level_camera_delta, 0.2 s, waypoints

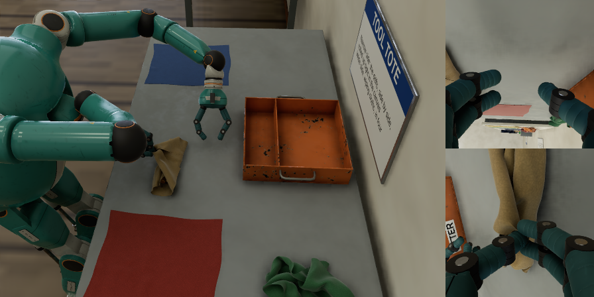R -222 954 936, 66 76 -3, -75 66 3, 0, tips 0 -1 144, 12 6 146, -12 7 146. L -35 972 1017, -3 74 -67, 100 0 -4, 36, tips 0 27 146, 12 -26 146, -12 -26 146. Base. Camera 1022, 0 71 70, 100 0 0

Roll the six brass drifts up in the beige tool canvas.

R499503500502500502501t500526481i500477487m500479488 L497499499501503499494t500496500i500504500m500503500
